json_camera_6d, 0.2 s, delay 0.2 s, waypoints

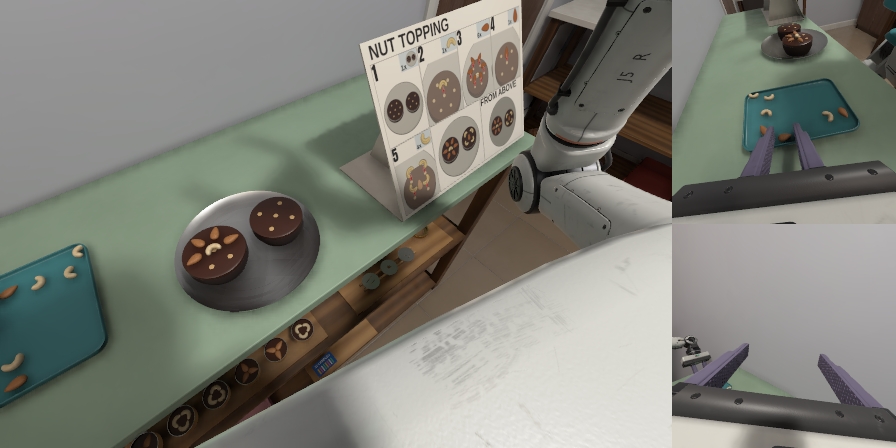R -28 -255 212, -89 -31 32, 44 -74 51, 128. L -513 134 427, 64 9 76, 52 68 -52, 35. Camera 444, 0 -60 -80
{"right": {"position": [-0.028, -0.255, 0.212], "rotation": [-0.079, -0.599, -0.797, 0.443, -0.737, 0.510], "gripper": 0.128}, "left": {"position": [-0.513, 0.134, 0.427], "rotation": [0.565, -0.726, -0.392, 0.517, 0.682, -0.517], "gripper": 0.035}}

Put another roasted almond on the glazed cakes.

{"right": {"position": [-0.029, -0.256, 0.212], "rotation": [-0.079, -0.599, -0.797, 0.443, -0.737, 0.510], "gripper": 0.128}, "left": {"position": [-0.513, 0.134, 0.426], "rotation": [0.561, -0.731, -0.388, 0.525, 0.677, -0.515], "gripper": 0.028}}
